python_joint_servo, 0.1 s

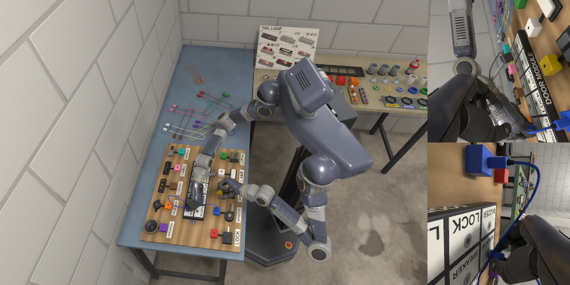R joints 39 42 -87 88 52 -33 -73, 543 14 58, 74 12 -66, -14 99 1, 0, tips 15 39 124, 15 62 126, 7 45 63, -10 41 57, -22 41 51. L joints 85 35 -122 132 23 -46 -54, 389 37 154, 79 -6 -61, 3 100 -7, 13, tips 15 -28 125, 16 -67 126, 6 -44 74, -10 -40 66, -22 -39 60. Torso joints 648. Base. Camera 584 587 1289, -18 -59 -79, -96 29 0
right.servo_j([0.684, 0.734, -1.513, 1.544, 0.909, -0.578, -1.278])
right.gripper.move(0.000)
right.move_thumb(0.015, 0.039, 0.124)
right.move_index(0.015, 0.062, 0.126)
right.move_middle(0.007, 0.045, 0.063)
right.move_ring(-0.010, 0.041, 0.057)
right.move_little(-0.022, 0.041, 0.051)
left.servo_j([1.485, 0.603, -2.123, 2.310, 0.396, -0.808, -0.938])
left.gripper.move(0.013)
left.move_thumb(0.015, -0.028, 0.125)
left.move_index(0.016, -0.067, 0.126)
left.move_middle(0.006, -0.044, 0.074)
left.move_ring(-0.010, -0.040, 0.066)
left.move_little(-0.022, -0.039, 0.060)
torso.move(0.648)
base.move(0.000, 0.000, 0.000)

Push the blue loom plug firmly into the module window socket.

right.servo_j([0.686, 0.736, -1.517, 1.529, 0.914, -0.577, -1.288])
right.move_thumb(0.018, 0.062, 0.113)
right.move_index(0.021, 0.033, 0.114)
right.move_little(-0.021, 0.041, 0.051)
left.servo_j([1.480, 0.598, -2.118, 2.310, 0.396, -0.814, -0.939])
left.move_index(0.015, -0.067, 0.126)
left.move_little(-0.021, -0.040, 0.059)
base.move(0.000, 0.000, -0.001)
